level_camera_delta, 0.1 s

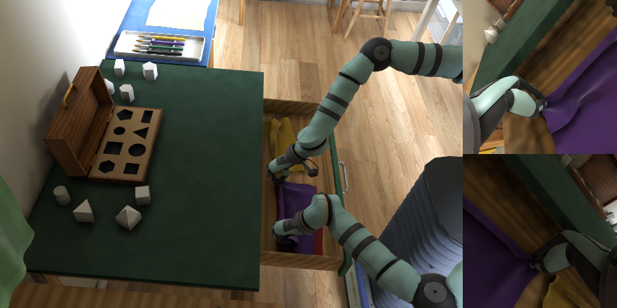R 195 990 735, 12 99 -1, -99 12 6, 0, tips 14 30 105, 18 43 106, 3 38 105. L 196 990 529, 11 99 -1, 99 -11 -6, 0, tips 16 -42 100, 17 -51 104, 5 -26 98. Base. Camera 1728, 4 76 65, 100 -5 0

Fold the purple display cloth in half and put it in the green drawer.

R498501500500500503500t500509496i499499498m500510500 L498501500500500503500t498504501i500504499m498480507 B500500500
